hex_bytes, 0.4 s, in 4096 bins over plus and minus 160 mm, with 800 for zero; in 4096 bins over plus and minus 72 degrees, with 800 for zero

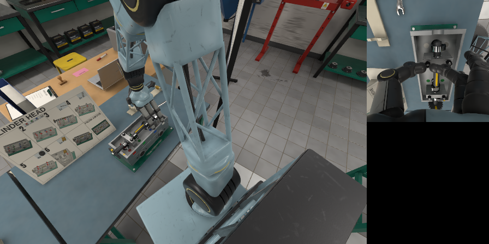R -204 627 536, -1 100 -1, 76 0 -65, 5, tips 0 -15 158, 30 95 176, 0 13 160, -30 94 177. Base. Camera 781, 0 79 61, 100 0 0

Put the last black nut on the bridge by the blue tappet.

7EE7EE8007FF800702F438007B98238008008008008A1853800800800800800800
